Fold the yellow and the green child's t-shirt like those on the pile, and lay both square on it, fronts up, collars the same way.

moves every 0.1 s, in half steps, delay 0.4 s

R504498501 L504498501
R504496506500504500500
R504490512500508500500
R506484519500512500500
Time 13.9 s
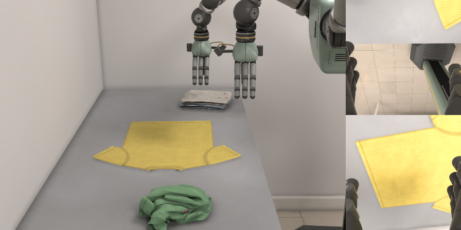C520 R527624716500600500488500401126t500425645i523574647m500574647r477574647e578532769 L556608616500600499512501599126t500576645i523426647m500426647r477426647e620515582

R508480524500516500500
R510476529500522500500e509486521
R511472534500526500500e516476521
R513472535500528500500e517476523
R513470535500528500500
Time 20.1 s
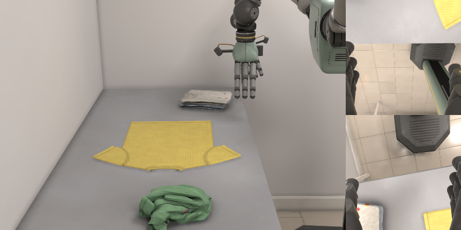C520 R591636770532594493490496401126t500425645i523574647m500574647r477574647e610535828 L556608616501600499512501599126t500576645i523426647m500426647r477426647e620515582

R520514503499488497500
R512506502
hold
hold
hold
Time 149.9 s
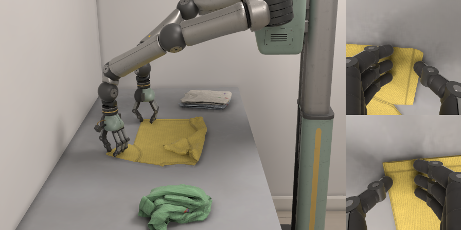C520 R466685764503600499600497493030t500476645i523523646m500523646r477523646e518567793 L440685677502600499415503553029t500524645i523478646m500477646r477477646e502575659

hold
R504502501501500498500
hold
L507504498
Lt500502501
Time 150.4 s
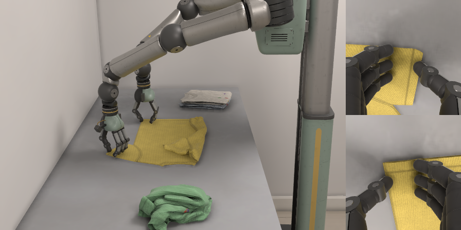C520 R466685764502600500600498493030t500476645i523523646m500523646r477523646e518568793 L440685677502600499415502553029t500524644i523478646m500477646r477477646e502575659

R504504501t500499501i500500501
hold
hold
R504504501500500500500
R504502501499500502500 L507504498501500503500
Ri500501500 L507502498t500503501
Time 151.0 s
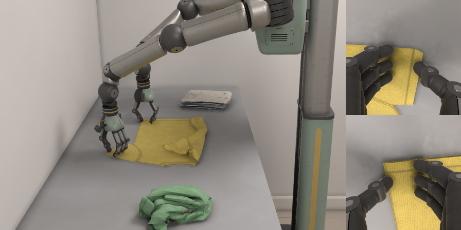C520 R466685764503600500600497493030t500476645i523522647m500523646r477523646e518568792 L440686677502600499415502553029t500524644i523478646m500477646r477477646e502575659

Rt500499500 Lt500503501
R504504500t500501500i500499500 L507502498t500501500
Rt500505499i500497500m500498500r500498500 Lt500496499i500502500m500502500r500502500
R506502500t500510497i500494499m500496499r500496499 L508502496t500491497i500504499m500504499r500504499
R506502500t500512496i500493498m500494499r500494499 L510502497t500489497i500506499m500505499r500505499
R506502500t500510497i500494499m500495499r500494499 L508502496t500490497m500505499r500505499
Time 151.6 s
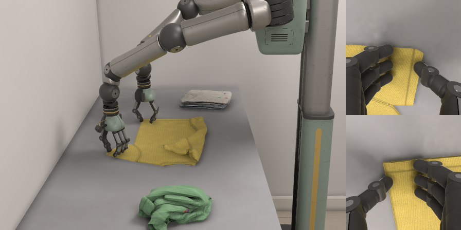C520 R466685764502600500600498493030t500476645i523522647m500523646r477523646e518567793 L440686677500600500415500553029t500524645i523478646m500478646r477478646e502574656

R504502500501500503500t500507498i500495499m500496499 L507502498i500504499r500504499
R504502500t500505499i500496499m500496499r500496499 L507502498t500495499i500504499m500503499r500504499
R504502500500500500500t500504499i500496499r500497499 L507500498m500503500
Ri500497500m500497500r500497500 L505502498t500497500i500503500m500503500r500503500
R504502501t500503500 L505502498
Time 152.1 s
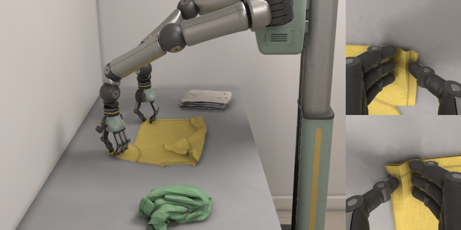C520 R467685764502600500600498493013t500487642i523515645m500517645r477517645e518567794 L441686676501600500415501553013t500514641i523483645m500483645r477483645e502574655

R506502502i500498500m500498500r500498500 L507502498t500497500i500502500m500502500r500502500
R506502500t500503500i500498500m500498500r500498500 L508502496i500502500m500502500r500502500
Ri500498500m500498500r500498500 Li500502500r500502500
R506502502t500503499i500498500m500498500r500498500 L505502498t500497499i500502500m500502500r500502500
Rm500497500r500498500 L507502498
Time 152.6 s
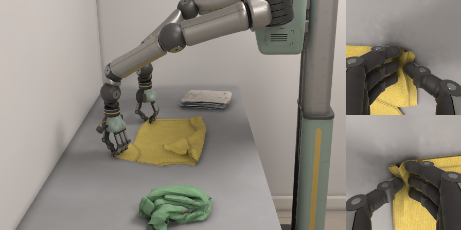C520 R468685764502600500600498493004t500492641i523511644m500513645r477513645e518567794 L442686676501600499415501553005t500510641i523487645m500487644r477487644e502573654

R506502502t500503499i500498500 L507502498
L506502496t500497500m500502501r500501501
R506504500r500499500 L508502496
Rt500504499m500497500 Li500501500r500501500
Lt500496499i500502500m500503500r500502500
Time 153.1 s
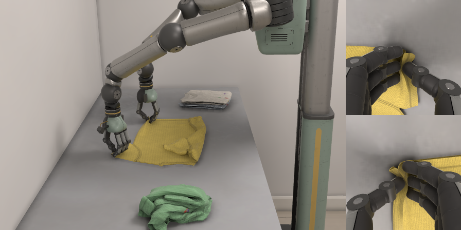C520 R469685764502600500600498493001t500493641i523508644m500512645r477510644e519567795 L443686675501600500415501553001t500508641i523490644m500489644r477490644e502573652

L505504498
Ri500499500r500499500 Lt500495498i500502500
Rm500497499 Lr500502500
Rt500505498 Lm500504499
Li500501500
Rr500499500
R504502501
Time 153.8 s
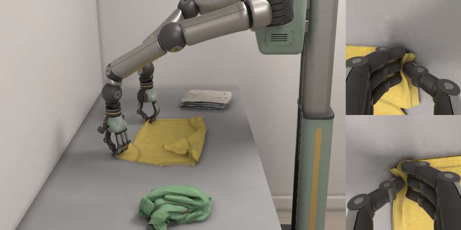C520 R469685764502600500600498493000t500494642i523506644m500511645r477508644e519567795 L443686675501600500415501553000t500508642i523493644m500490645r477493645e502573651

R504502501499500502500 L505502498501500503500
R504500500 L505496498501498503500
R506498500500500504500m500496499 L505490498501496503500t500494498
R504496501502500507500 L507484498502494505500i500501500
R506494502501500509500 L507478498504494508500r500501500
R506492500501500509500i500499500r500499500 L510474497505494508500m500505499
R506490500501500509500m500495499 L511470498505492508500t500495498i500501500m500506499r500501500
R508490501500500511500 L515470499505490510500r500501500
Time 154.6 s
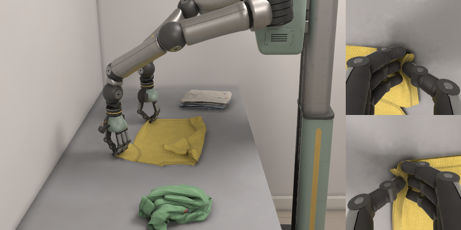C520 R469685764499600500600501493000t500494642i523506644m500512645r477508644e519566797 L443685675499600501414499552000t500507642i523493644m500489646r477493644e501570646

R509490499500500513500 L517468500507490511500t500495498i500501500
R511488500500500513500i500499500r500499500 L522468499507490511500i500501500m500507498r500501500
R511488500500500513500 L524468498505490510500r500501500
R513488500500500511500 L526468499507490509500t500494498i500501500
R515490501500500511500t500505498 L528470500507490509500r500501500
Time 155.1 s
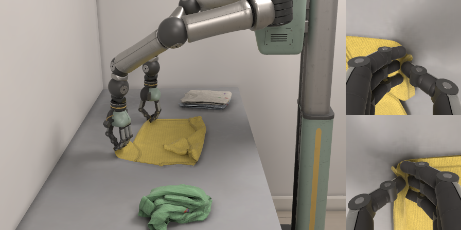C520 R470683764490600501599510493000t500494642i523505644m500512646r477507644e521564804 L446678675490599505411489545000t500506642i523495644m500489647r477494645e503564631

R513490499500500513500m500494498 L531474497505490510500i500501500
R515490499500498513500 L535474498505488510500i500501500m500508497r500501500
R516490502502498511500r500499500 L537474499507488511500t500494497r500502500
R517492500502500511500i500499500 L537476499507490511500i500501500m500509497
R518492498500500513500 L539478498507490511500i500501500
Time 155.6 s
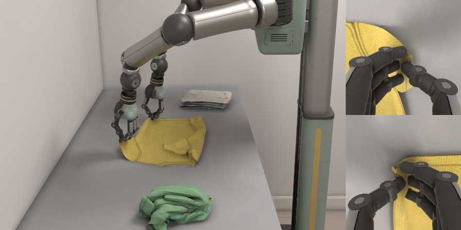C520 R473681764479598501598521493000t500495642i523504644m500512646r477507644e524562810 L452670674479597509409477535000t500505643i523496644m500489647r477495645e508560617

R520492499500500513500 L541482498507490511500t500493497
R519492501500500511500 L543484499505490510500i500501500
R519494501500500511500 L545484500505490510500
R518494498500500513500 L545486500507490511500
R520496499500500513500e513516518 L545490500507490511500e518500479
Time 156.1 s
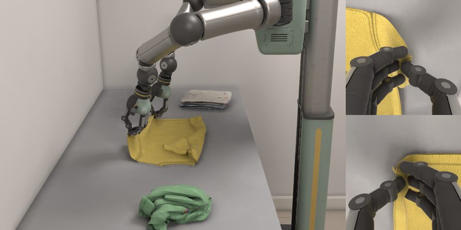C520 R476678763468595502594532494000t500495642i523504644m500512646r477506645e526561815 L462663674468594512409466524000t500505643i523497644m500489647r477497645e514559605

R522496499500500513500e516520519 L548492499505490510500i500501500m500510497
R519496501500500513500e515518516 L545494500505490510500
R519496501500500513500e512512513 L545498500507490511500
R520498499502500511500e509514510 L548500499507490511500t500493497r500501500
R518498498501500513500e512518513 L548502499505490510500
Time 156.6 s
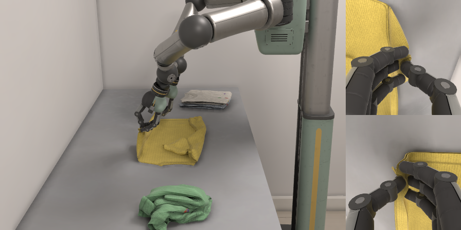C520 R481677763457590502590543494000t500495642i523504644m500512646r477506645e530564819 L473660673457589514411456513000t500505643i523497644m500488647r477497645e519559598

R520500499500500513500e516520514 L545504500507490511500
R520500499500500513500e516520514 L545506500507490511500t500492496
R518500498500498513500e518520515 L543508499507490511500
R518502498500498511500e517520513 L540510500507490511500
R515502499500500511500e512516509 L538512501505490510500
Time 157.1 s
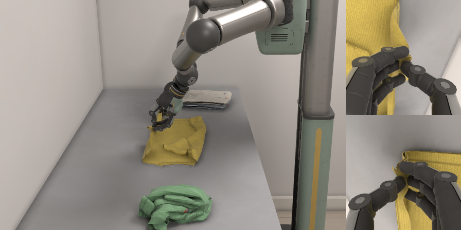C520 R485676763447585503585553495000t500495642i523504644m500512646r477506645e533568823 L485660673447584514415447502000t500505643i523498645m500489648r477498645e525564593

R513502500500500511500e508510507 L529510502505492508500
R511502500501500509500e506510502 L525510503505494508500
R511502500499500508500e503506499 L522510504505494508500
R511504500499500508500e497502497 L519508501504494508500e463518542
R508502501500500506500e496502494 L515506501504494508500e476542542
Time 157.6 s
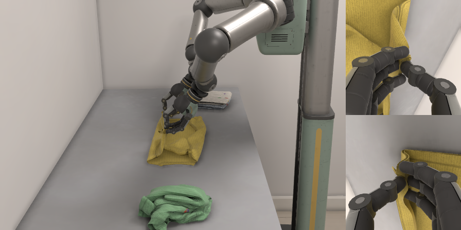C520 R490677762438579503579562495000t500495642i523504644m500512646r477506645e537572827 L496663673439578512421439491000t500505643i523498645m500488648r477498645e529569590

R509502499500500506500e496502494 L517508500505492508500e492568538
R509502499499500508500e493502491 L516510497505492508500e500576540
R509504499501500509500 L518512498504494508500e511574534
R508502501502500507500 L518512504504494508500e550588504
R506502500500500506500e492504488 L515512501504492508500m500511496e590596476
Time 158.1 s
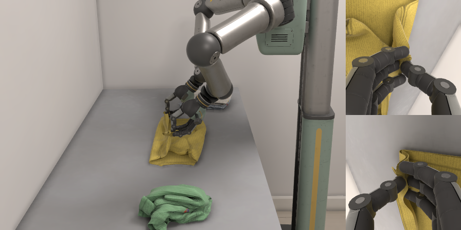C520 R491678762433574503574567495000t500495642i523504644m500512646r477506645e537573826 L501666673434574512425435484000t500505643i523498644m500488648r477498645e523578599

R507504498499500508500e497512490 L514514492503492510500e608584468
R509504499501500509500e498516489 L514514492503492510500e600566478
R507504498501500509500e502522490 L512516496503492510500e583554490
R505508498498498510500e516544497 L513522499505492510500e572550501
R506508502500500511500e527558502 L515526501507490511500e566546507
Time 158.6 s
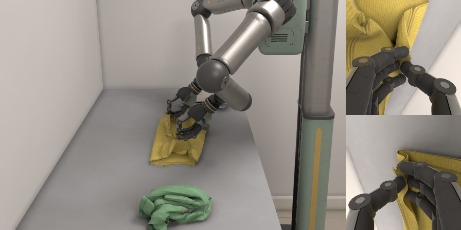C520 R493679762428570504570572496000t500495642i523504644m500512646r477506645e534574822 L505670673429570510430432477000t500505643i523498644m500488648r477498645e540601598

R507506505502500511500e521554495 L513524500505490510500e553536511
R505506504500500511500e513544488 L511524500503492510500e542528513
R502506501500500511500e507534486 L506520500504494508500e527522512
R500504500501500509500e506528485 L504516500504494506500e520516510
R502502501500500506500 L504514501504496506500e518514509
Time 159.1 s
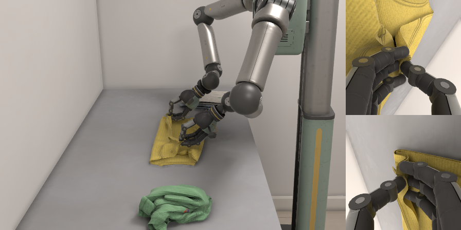C520 R495681762423564504564577496000t500495642i523504644m500512646r477506645e538585821 L508675672423563507439428468000t500505643i523498644m500488648r477498645e559614598

R503502499500500504500 L504510501502496505500e516510508
Re504512495 Le507504503
hold
hold
hold
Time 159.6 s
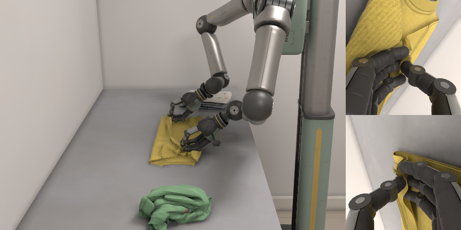C520 R495682762419558504558581497000t500495642i523504644m500512646r477506645e539592817 L510681672418558504445425463000t500505643i523498644m500488648r477498645e566619601

hold
hold
L500500500
L499500502
hold
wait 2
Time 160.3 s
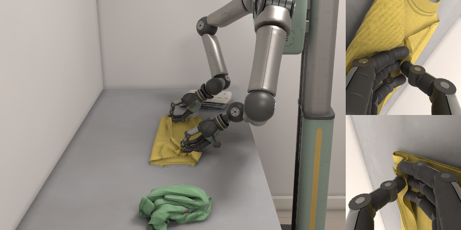C520 R495682762418558504558582497000t500495642i523504644m500512646r477506645e540592818 L509681672418557504446425462000t500505643i523498644m500488648r477498645e566619601

R504498501 Lt500493497i500501500
R504496500t500504499m500494499e510508508 L503496499t500496498i500499500m500509497r500499500e510502495
Rt500501500i500502501m500496499r500501501e515512510 Lt500504500i500493501m500503498r500493501e517502494
R504494500t500496502i500506502m500498500r500504502 L504494500t500505502i500493502m500503499r500493502
R504492500499500502500t500490502i500510502m500503500r500508502e512506509 L506494500t500509502i500491502m500499499r500491502e514502497
R504494501t500493502i500506502m500500501r500504501e515510510 L504494500t500507502i500496501m500500499r500496501e518502496
R504496501t500491501i500506501m500503500r500505500e514508509 L504494500t500507501i500494501m500496500r500494501e516502497
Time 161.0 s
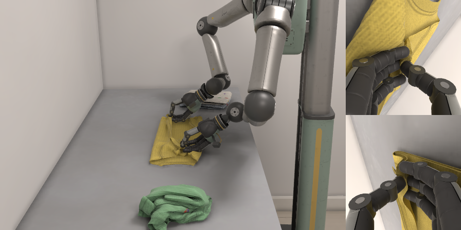C520 R495682762418558504558582497000t500495642i523504644m500512646r477506645e542594819 L509681672418557504446425462000t500505643i523498645m500488648r477498645e568619601

R503494499t500496501i500502500m500501500r500502500e512506509 Lt500502500i500498500m500499500r500498500e514500497
R505494498t500495501i500505500m500504500r500505500e514508509 L504496500t500504500i500496500m500496500r500496500
R504494500t500498500i500502500m500502500r500502500e514508509 L504494500t500501500i500499500m500499500r500499500e516502497
R504494500t500495500i500505500m500505500r500505500e512506509 Lt500504500i500495500m500496500r500496500e518502498
R504494500t500498500i500501500m500501500r500501500e514506507 L504494500t500501500i500498500m500499500r500499500
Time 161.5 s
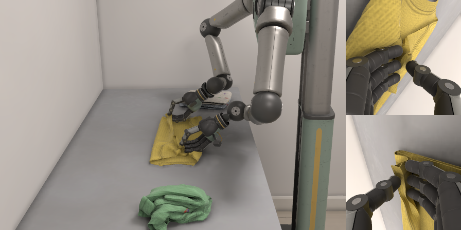C520 R496681762418557504557582497010t500485644i523513647m500513647r477513646e545596821 L510679672418557504446425462009t500514645i523488647m500488647r477488647e572620600

R513488499t500496500i500504500m500504500r500504500e520512510 L514490497t500504500i500495500m500496500r500496500e527500497
R520480499t500498500i500502500m500502500r500502500e524516511 L524484494t500501500i500499500m500499500r500499500e543500493
R525476496t500495500i500505500m500505500r500505500e526518510 L529480492t500504500i500496500m500496500r500496500e545498493
R525474496t500499500i500501500m500501500r500501500e529520509 L529478492t500501500i500499500m500499500r500499500e543496493
R524476498t500496500i500504500m500504500r500504500e531520509 L528480493t500504500i500496500m500496500r500496500e543496495
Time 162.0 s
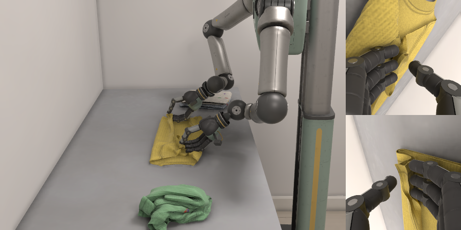C520 R497680762418557504557582497019t500481645i523517646m500517647r477517646e549598823 L511678672418557504446425462015t500517645i523484647m500485647r477485647e577620599

R522474498e533520508 L526480493t500506500i500495500m500494500r500494500e543494495
R519468501i500503500e536518513 L521470489m500495500e541490492
R518460503e546516519 L518460485e541486488
R518454504e561520520 L514454484e539482487
R519450507e571524520 L515452482e539482487
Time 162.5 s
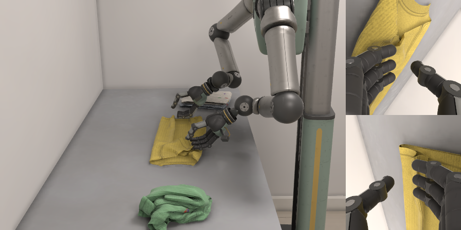C520 R503673761418558504558582497027t500477645i523522647m500522647r477522647e557603826 L518673670418557504446425462023t500521645i523480647m500480647r477481647e589618597

R519452507499500502500e574524515 L515452482e538482489
R515456506e565522509 L514456484e536482490
R509472503e540514502 L510474491e523488496
hold
hold
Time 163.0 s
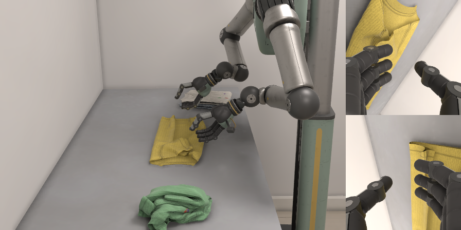C520 R508662762419558504558581497031t500475645i523524647m500524647r477524647e574609831 L522662666418557504446425462031t500525645i523476647m500476647r477476647e600614593

hold
hold
hold
R501498498
R498496495499500502500
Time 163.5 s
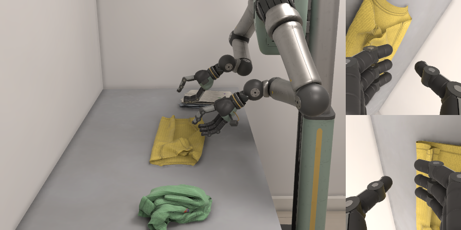C520 R509657763418558504558582497031t500475645i523524647m500524647r477524647e579610831 L523657664418557504446425462032t500526645i523476647m500476647r477476647e603612592

R491494484497498503500
R484492473494494504500
R480488463491492507500
R477486453488490508500
R471482440486488508500e466490494
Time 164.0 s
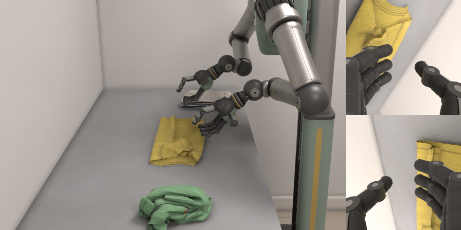C520 R508657762418557503557582496031t500475645i523524647m500524647r477524647e578611831 L523657664418557504446425462032t500526645i523476647m500476647r477476647e603612592

R470480431485486507500e458486493
R471480423483482506500e458486493
R473482417481480506500e458484493
R477484412480478503500e452478491
R482488412481476499500e450474490
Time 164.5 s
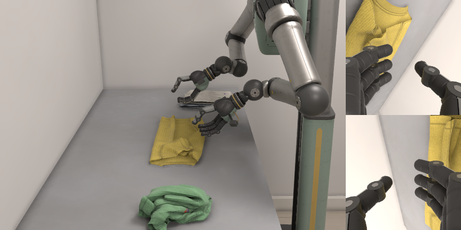C520 R501653749414551491552585493031t500475645i523524647m500524647r477524647e571609829 L523657664418557504446425462032t500526645i523476647m500476647r477476647e603612592

R486492412482476496500e447472487
R491498416486474493500e444466485
R497506422488474487500e444460485
R499516434492476482500e444456485
R501520447495478479500e442450483
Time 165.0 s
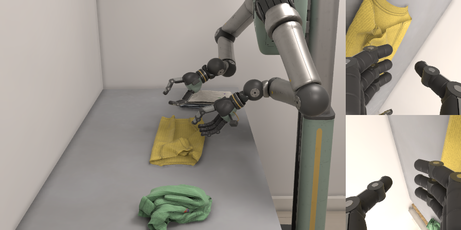C520 R493650725417545466551585488031t500475645i523524647m500524647r477524647e557604825 L523657664418557504446425462032t500526645i523476647m500476647r477476647e603612592

R504526461500480477500e444446483
R510526474503482474500e449444483
R516524487507482470500e452440484
R522524499510482467500e458438487
R529524515513484466500e464440487
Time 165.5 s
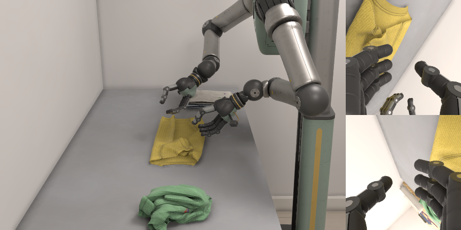C520 R492653706433551446565576493031t500475645i523524647m500524647r477524647e542593820 L523657664418557504446425462032t500526645i523476647m500476647r477476647e603612592

R531522531518488464500e466436487
R531518548523494462500e471438487
R527512559527500463500e475442486
R523508570530504466500e478446483
R517502579531510469500e482448485
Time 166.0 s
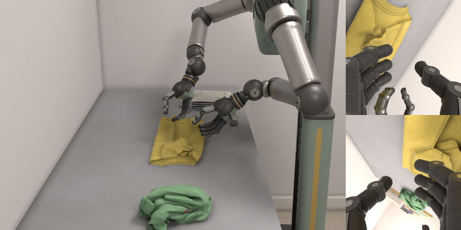C520 R497661705460571443583554509031t500475645i523524647m500524647r477524647e531576817 L523657664418557504446425462032t500526645i523476647m500476647r477476647e603612592

R514496584532514471500e484448486
R510488583532516476500
R509484578531518480500
R507480573530518483500
R506478564526516486500
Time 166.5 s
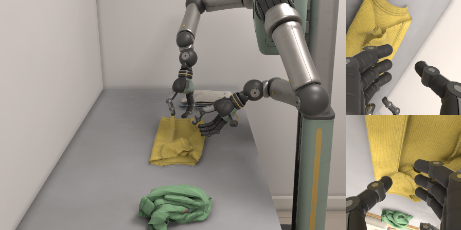C520 R504664724484592465597522514031t500475645i523524647m500524647r477524647e527561815 L523657664418557504446425462032t500526645i523476647m500476647r477476647e603612592

R505478555523516489500
R504482542517514494500
R503486531512510496500
R503490520508504496500
R504496508505502498500
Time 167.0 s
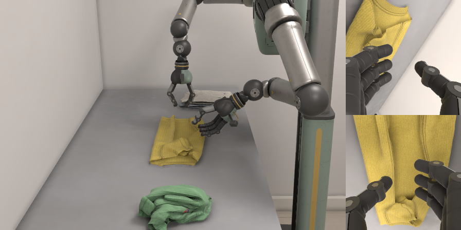C520 R506659744497600492600503501031t500475645i523524647m500524647r477524647e525552813 L523657664418557504446425462032t500526645i523476647m500476647r477476647e603612592

hold
hold
hold
hold
L501498503
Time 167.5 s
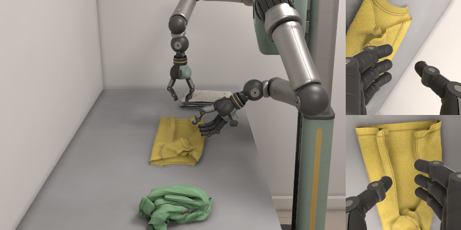C520 R506656750500600500600500494031t500475645i523524647m500524647r477524647e524550812 L523657664418557504446425462032t500526645i523476647m500476647r477476647e603612592

L498498506500502500500
L493496514502504501500
L485494522505506504500
L480492531507508505500
L478490537509510503500
L474488546511512504500
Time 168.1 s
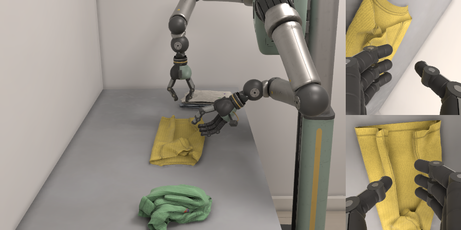C520 R506657750500600500600500494031t500475645i523524647m500524647r477524647e524550812 L523657665418557505446425463032t500526645i523476647m500476647r477476647e602612592

L470486551511514506500e458506499
L468484556511518504500e450504496
L466484562511520504500e448502496
L467484565511520504500e448502498
L469482565511522504500e441498497
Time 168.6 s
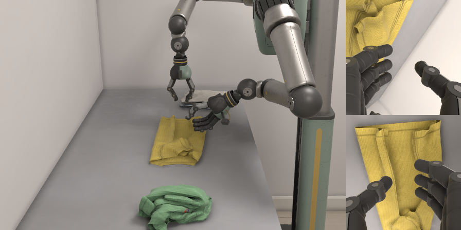C520 R506657750500600500600500494031t500475645i523524647m500524647r477524647e524550812 L516655675417553517445426461032t500526645i523476647m500476647r477476647e595614593

L471482566508524501500e437494496
L472484564506524500500e433490496
L472486558504524500500e431484496
L472490553501524498500e429482495
R502498501 L472492547496522499500e429478497
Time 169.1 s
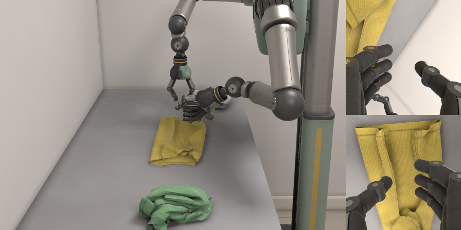C520 R506657750500600500600500494031t500475645i523524647m500524647r477524647e524550812 L507651693420547537441428465032t500526645i523476647m500476647r477476647e581615593

L470494536493520497500e429472497
L468496524491516497500e429468497
L465498515486514497500e430464498
L458498504484512496500e432458498
L454496491482508497500e435454497
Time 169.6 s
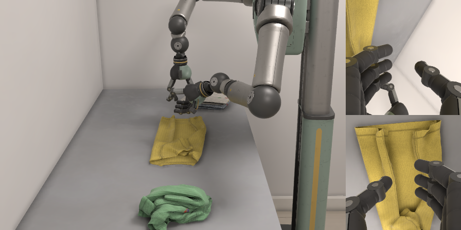C520 R506656750500600500600500494031t500475645i523524647m500524647r477524647e524550812 L499648708430548553434428478032t500526645i523476647m500476647r477476647e562611593

L454496485482504497500e439452498
L466496489485506494500e442452502
L486498503488512491500e443452504
L511506517493516485500e445454509
L532516523496520477500e448454513
